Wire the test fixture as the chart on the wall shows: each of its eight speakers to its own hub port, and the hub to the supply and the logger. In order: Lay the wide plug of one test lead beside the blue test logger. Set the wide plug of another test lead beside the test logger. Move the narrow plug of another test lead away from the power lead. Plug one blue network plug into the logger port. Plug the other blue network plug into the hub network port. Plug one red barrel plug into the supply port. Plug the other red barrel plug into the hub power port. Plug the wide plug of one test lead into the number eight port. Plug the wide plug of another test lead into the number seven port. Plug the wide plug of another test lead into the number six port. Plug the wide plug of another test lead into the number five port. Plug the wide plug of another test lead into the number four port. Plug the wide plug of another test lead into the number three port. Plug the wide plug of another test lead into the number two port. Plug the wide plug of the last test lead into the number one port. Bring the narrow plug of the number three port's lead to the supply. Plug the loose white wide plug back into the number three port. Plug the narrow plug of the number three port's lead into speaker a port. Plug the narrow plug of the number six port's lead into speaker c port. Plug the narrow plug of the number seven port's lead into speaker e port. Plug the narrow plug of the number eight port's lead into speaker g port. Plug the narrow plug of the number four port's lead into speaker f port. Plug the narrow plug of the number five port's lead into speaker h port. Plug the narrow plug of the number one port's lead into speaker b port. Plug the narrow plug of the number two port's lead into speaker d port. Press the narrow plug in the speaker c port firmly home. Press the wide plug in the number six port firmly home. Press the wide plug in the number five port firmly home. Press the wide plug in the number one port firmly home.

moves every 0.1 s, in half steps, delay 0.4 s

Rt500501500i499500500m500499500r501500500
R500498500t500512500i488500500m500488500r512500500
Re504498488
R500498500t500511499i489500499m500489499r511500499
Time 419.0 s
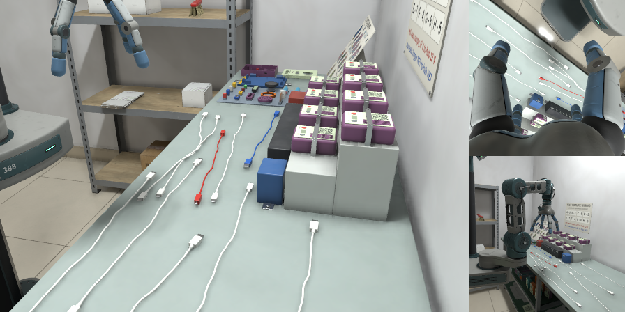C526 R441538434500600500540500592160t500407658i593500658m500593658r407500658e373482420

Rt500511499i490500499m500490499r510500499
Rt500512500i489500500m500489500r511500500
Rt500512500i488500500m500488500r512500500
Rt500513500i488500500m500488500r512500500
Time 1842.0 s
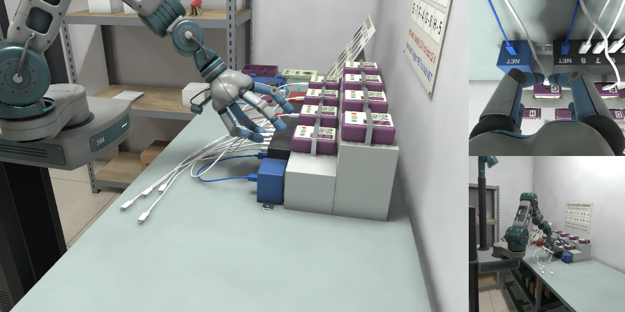C526 R519589466562576481571455554082t500482657i516500656m500583658r413500658e428493463

R513500497
hold
hold
hold
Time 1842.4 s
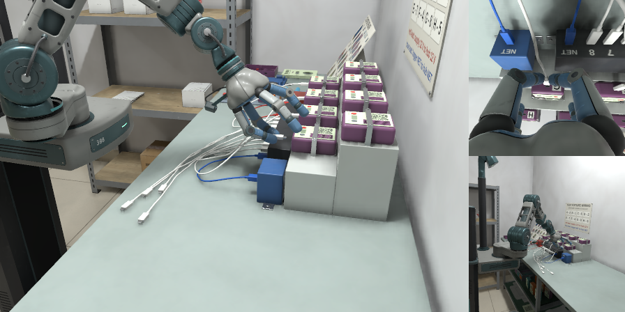C526 R526589465559578477574460555082t500482657i516500656m500583658r413500658e435494464

R503500499
R505498498
R508498497
R510500498
R510500498
R507500499
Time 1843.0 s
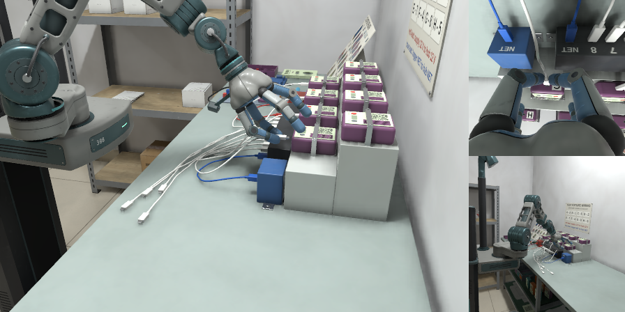C526 R527589464559578477574460555082t500482657i516500656m500583658r413500658e435495464

R507500499
R507500499
R509498500
hold
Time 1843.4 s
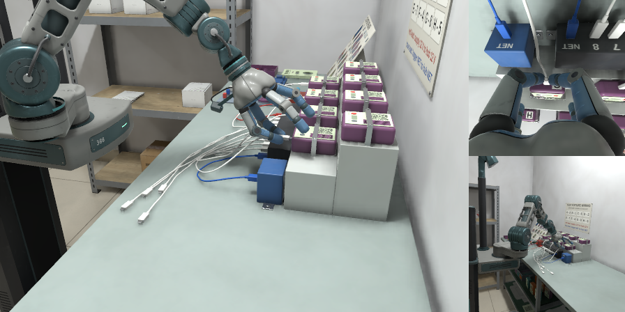C526 R529589464559578477574460555082t500481658i516500655m500583658r413500658e436495464

hold
R508498497
R507498495
hold
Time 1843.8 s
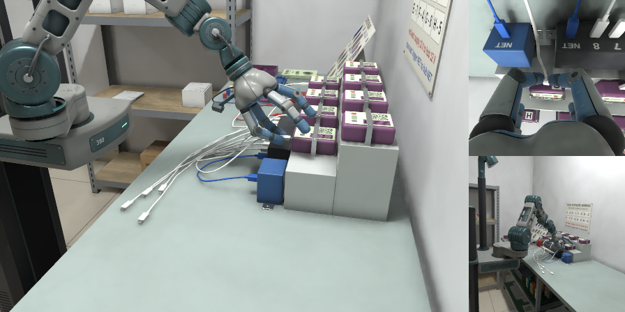C526 R529589464558578477574461555083t500481658i516500655m500583658r413500658e437495464

R507500495
hold
R509498496
hold
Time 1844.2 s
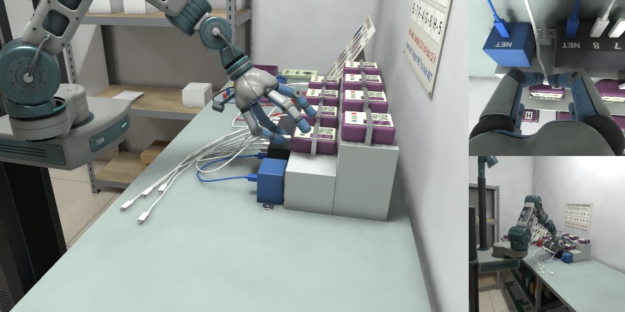C526 R529589464558578477574461555083t500481658i515500655m500583658r413500658e437495464

hold
hold
R510500498
hold
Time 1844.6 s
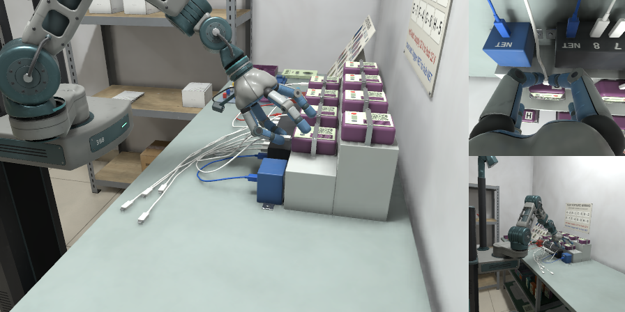C526 R529589464558578477574461555083t500481658i515500655m500583658r413500658e437495464

R512498499
hold
R511498497
hold
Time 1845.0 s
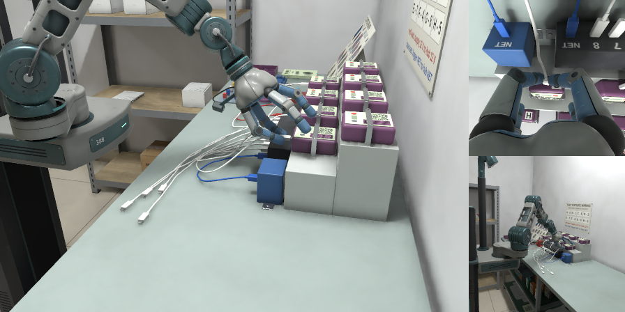C526 R530589464558578477574461555083t500481658i515500655m500583658r413500658e437495464

R510498494
R511498492
hold
R510498494
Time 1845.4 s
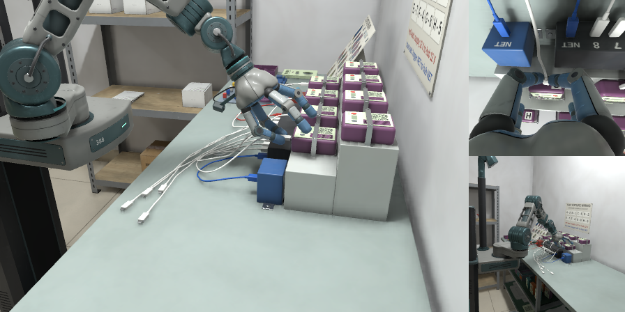C526 R530589464558578477574461555083t500481658i515500655m500583658r413500658e438496464

hold
R511498497
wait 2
R511498497
R513498497
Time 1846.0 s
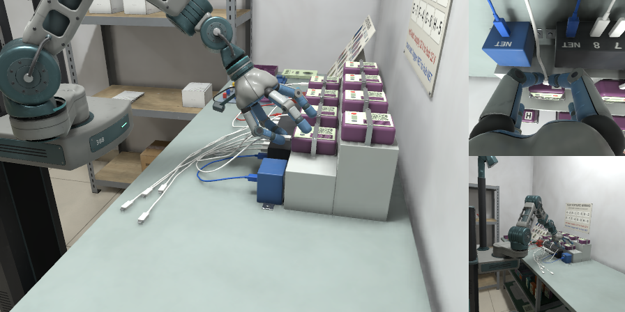C526 R530589464558578477574461555083t500481658i515500655m500583658r413500658e438495464

hold
R513498496
hold
R513498493
R513498491
R512498490
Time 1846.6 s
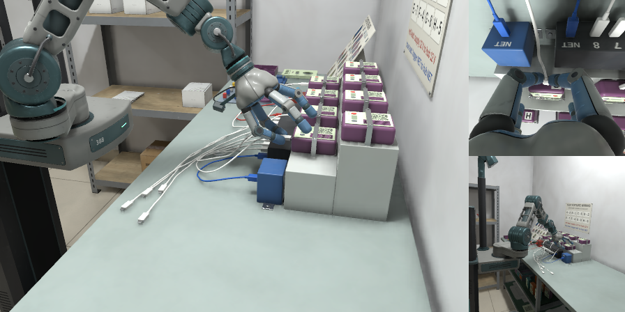C526 R530589464558578477574461555083t500481658i515500655m500583658r413500658e438496464

hold
R513498493
R513498496
hold
hold
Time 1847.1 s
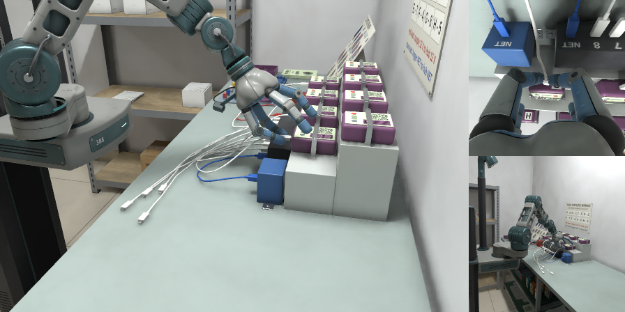C526 R530589464558578478574461555083t500481658i515500655m500583658r413500658e438495464

R513498496497502496500
R513496496495502497500
R514496494494502499500
R513496493494500499500
